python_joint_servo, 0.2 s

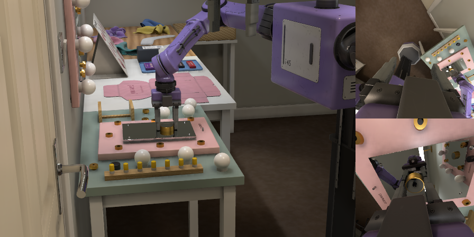R joints 110 77 47 117 -74 -80 -14, 413 -349 53, 0 0 -100, 97 -23 0, 47. L joints 154 40 59 99 94 123 -146, 421 179 453, 0 0 -100, 46 -89 0, 94. Torso joints 766. Base. Camera 968 1364 662, -31 -90 -31, -94 33 -2
right.servo_j([1.928, 1.346, 0.822, 2.050, -1.294, -1.397, -0.245])
right.gripper.move(0.047)
left.servo_j([2.685, 0.699, 1.023, 1.723, 1.646, 2.139, -2.548])
left.gripper.move(0.094)
torso.move(0.766)
base.move(0.000, 0.000, 0.000)

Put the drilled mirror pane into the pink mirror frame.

right.servo_j([1.920, 1.344, 0.818, 2.049, -1.313, -1.378, -0.247])
right.gripper.move(0.037)
left.servo_j([2.686, 0.702, 1.023, 1.726, 1.646, 2.139, -2.547])
